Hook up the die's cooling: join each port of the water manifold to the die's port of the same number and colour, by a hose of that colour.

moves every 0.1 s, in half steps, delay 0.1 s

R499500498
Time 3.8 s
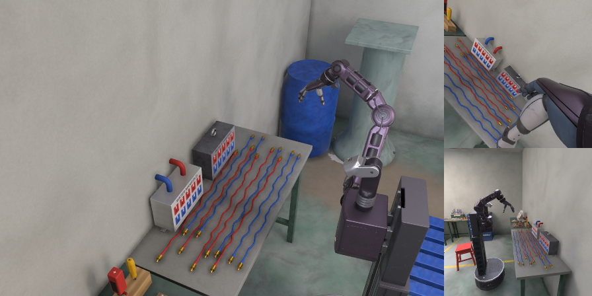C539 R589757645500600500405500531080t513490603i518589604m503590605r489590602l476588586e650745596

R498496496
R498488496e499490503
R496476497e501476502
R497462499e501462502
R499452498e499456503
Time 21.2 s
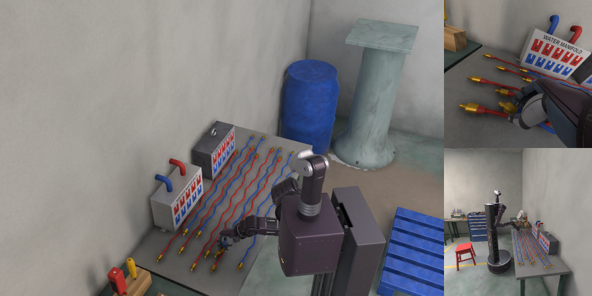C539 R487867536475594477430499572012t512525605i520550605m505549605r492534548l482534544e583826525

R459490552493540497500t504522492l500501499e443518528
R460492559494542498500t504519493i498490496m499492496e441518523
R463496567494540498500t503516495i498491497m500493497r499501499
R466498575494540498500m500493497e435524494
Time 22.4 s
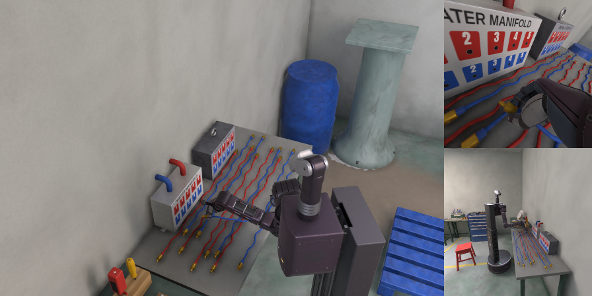C539 R472867584465593488505515599012t513525605i521551605m505549605r491536547l482535543e548833534

R512504596494542498500
R513504588493540495500
R513502582493540497500
R511500576494536498500e453468543
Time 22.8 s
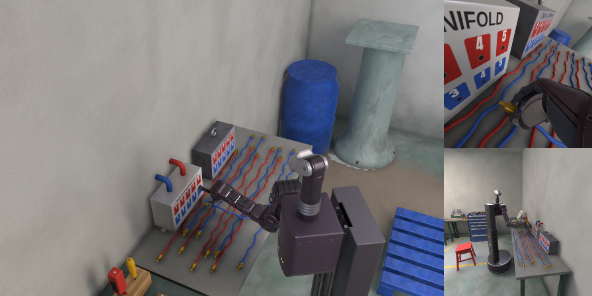C539 R474868602464593493532520593012t514525605i521551605m505549605r491536547l482535543e538830540

R505500576496530498500e456462549
R491498568499520497500
R471498548
R466498525
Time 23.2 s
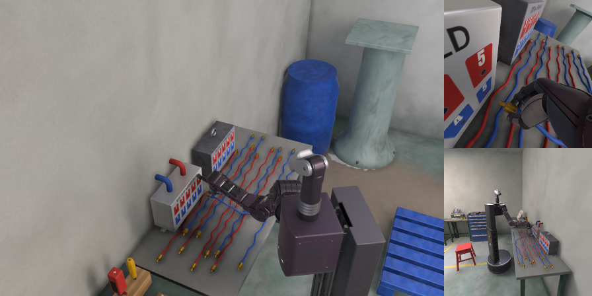C539 R474869617464593497549522584012t513525605i521551605m505549605r491536547l482535543e528823548

R477498508500500500500
Rt501519493i497489496m500493496
Rt501516495i498490497m500494497
hold
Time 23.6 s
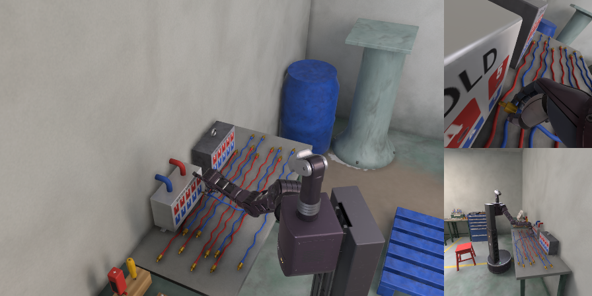C539 R470868619464593497549522584012t513525605i520551605m505549605r491536547l482535543e522819551

hold
hold
hold
R503496497
hold
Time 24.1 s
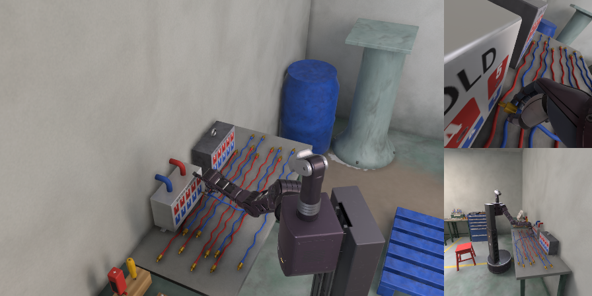C539 R470868619464593497549522584012t513525605i521551606m505549605r491536547l482535543e522819551

hold
hold
R493500501
R488500503
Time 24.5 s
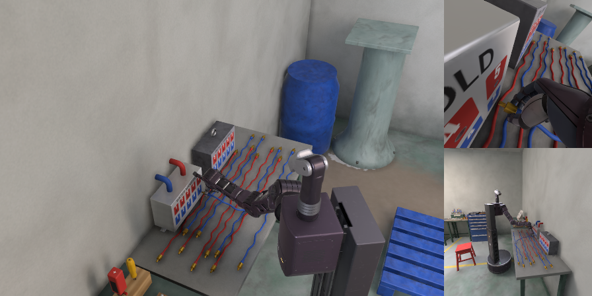C539 R470868619464593497549522584012t513525605i521551606m505549605r491536547l482535543e523819551

R484498506
R487498505
R491498505502496501500
R492498503503494503500
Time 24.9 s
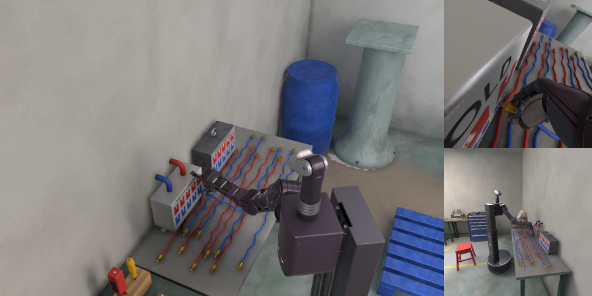C539 R467869620464593497549522584012t512525605i521550606m505549605r491536547l482535543e520817552

hold
R496498500501498503500t503519494i497489496m499493497
Rt504521493i497488495m499491496
Rt504523492i498487495
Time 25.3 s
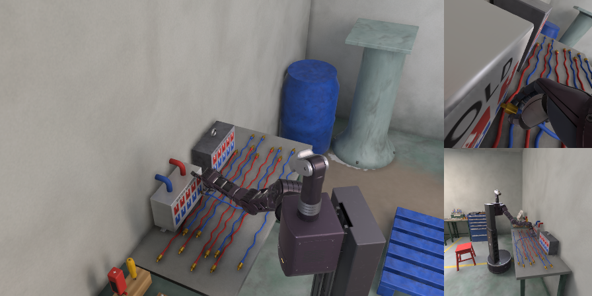C539 R467868621463593497546522586012t511525605i520550606m505549605r491536547l482535543e520817552

Rm500490495
R494498498499502497500t507535483i497481491m500484491
R486496498498504495500t510547468i495473485m499477485l500500501
R479494498498506495500t511548465i495472484m500476484
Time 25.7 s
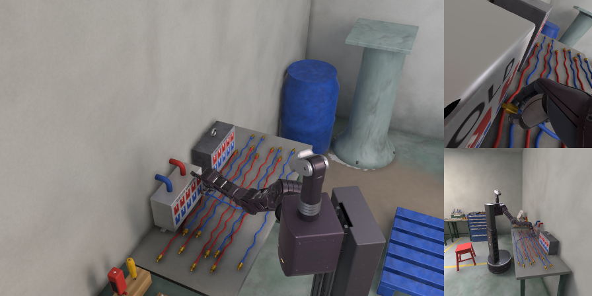C539 R466868621464593496547522585011t511525605i519550605m503548605r491536547l482535543e519817553

R477494499m501476484
R477496499t510548465i496471483l500500499
R472496499
R466496499
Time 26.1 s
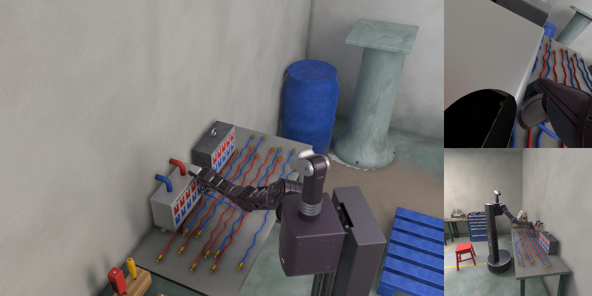C539 R465868621466594496550521584010t512527604i519551606m504549605r491536547l481535543e515814553

R461494499t510547464i495472485m499476484
R464496498
hold
hold
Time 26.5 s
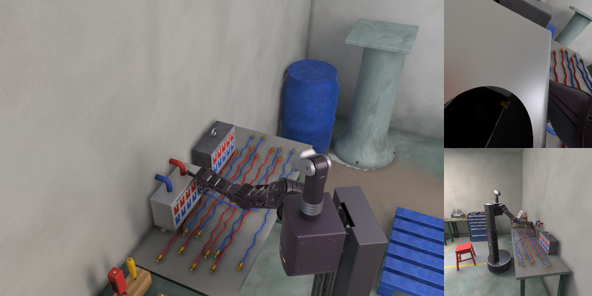C539 R463868621467594496551521583010t510529603i520553606m504551606r491536547l481535542e512811554

Rt511544466i494470483m499473482
hold
R473496497t508537478i495476489m500478488
R487496499t502514495i499491498m500492497
R501498498t500499500i499501500m500501500
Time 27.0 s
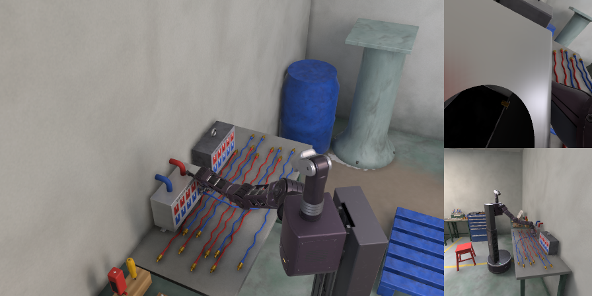C539 R463868621467594497551521583010t509530603i522554606m504553606r491536547l481535542e511811554

R503498497t501496500i499502500m500502500
R502496494t501495500i499504500m500503500
R509478484t502492501i499503499m501504499r500498502l501499503
R517462470500494500500t502495501i498501498r500499503
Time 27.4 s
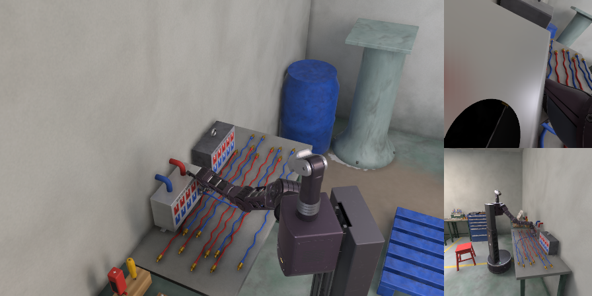C539 R463868621466594496550521584020t510526603i521559607m503557607r491536547l481535543e514814553

R522458459504482502500i499498498m502501498r500498505l501499505
R518468451506468502500i500498499m502499498r500499503l500499503
R514478445507460503500i500498500m501497499
R512484440506458502500m500497501r500500502l500500501
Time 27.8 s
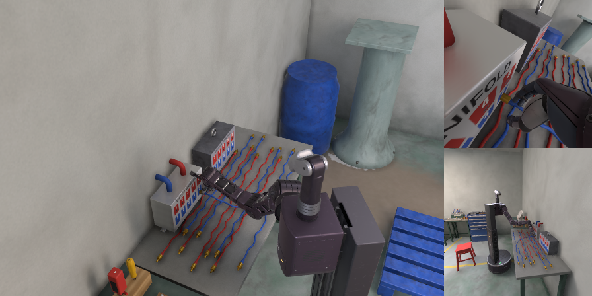C539 R467861613465594494537519591024t512522604i520558605m506559604r491534552l482533547e524821550

R512488431506458502500l501500501
R512488425507458503500l501500501
R512492420507458503500r500500502l500500501e568522479
R511494418507458503500l500500502e567516480
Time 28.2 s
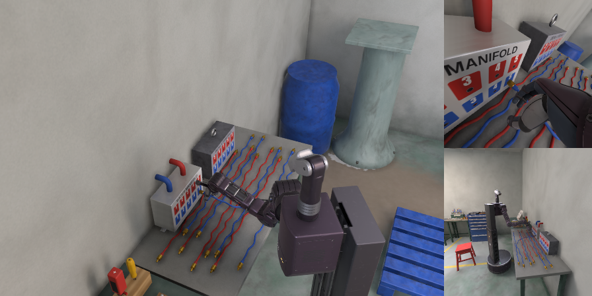C539 R469858600466593489510515598022t512522604i520557605m505557606r492534554l482533549e537827544

R509498413506458502500e563512479
R509500413506458502500
R508502410507458503500
R508504410507458503500
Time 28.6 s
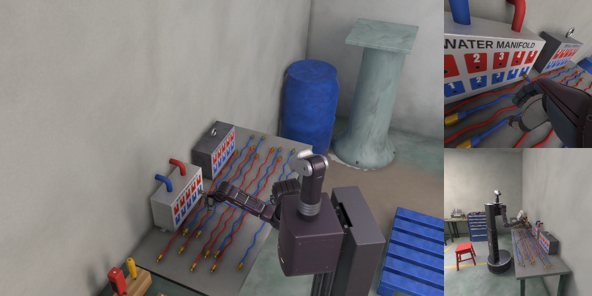C539 R471858583468594484481510598022t512522604i520557605m505557606r492534555l482533550e549830540

R506506409507460503500
R504508413506460502500
R505512417506458502500
R504514419507458503500e544490499
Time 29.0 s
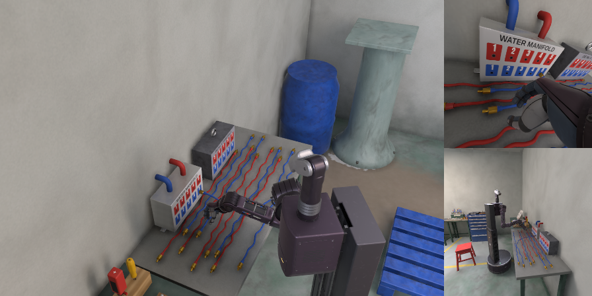C539 R473859566472594481455505589022t512522604i520557605m505557606r491534555l482533550e559831535

R504516424507458503500e540490504
R502516427507458503500e532488507
R501518435506458502500
R500520444506460502500
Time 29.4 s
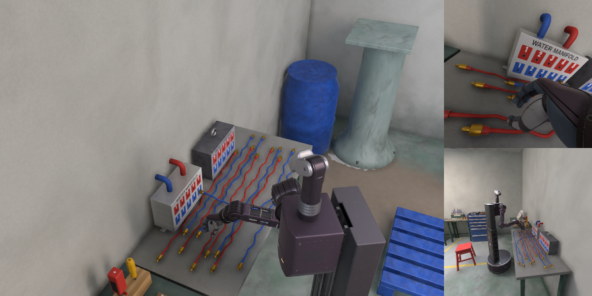C539 R474862551476595478432499573022t512522604i520557605m505557606r491534555l482533550e567829535

R499522452507458503500
R497522460507460503500
R497522471506468502500
R497520481504478502500
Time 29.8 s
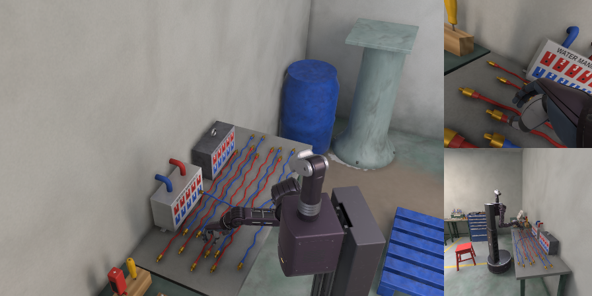C539 R474867542480595477415495552022t512522604i520557605m505557606r492534555l482533550e570826539

R498514490502488501500
hold
R499500497
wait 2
R497512497498498499500
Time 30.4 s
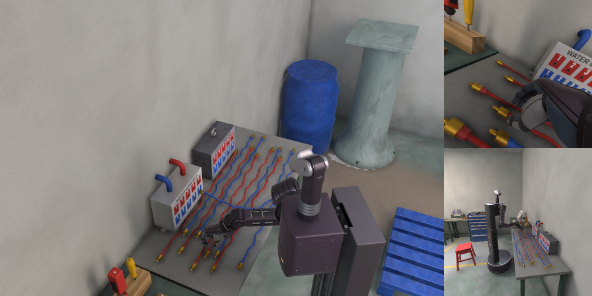C539 R473869541481595476411494545022t512522604i520557605m505557606r492534555l482533550e570825542

R494526493497498501500
R492534492
R493532491
R493526491
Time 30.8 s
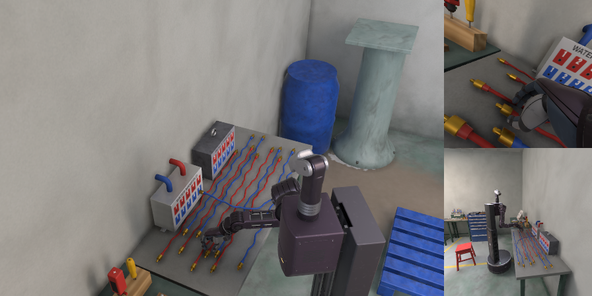C539 R473874540481595475411494544022t512522604i520557605m505557606r491534555l482533550e569826541

R495518491
R498510495
hold
hold
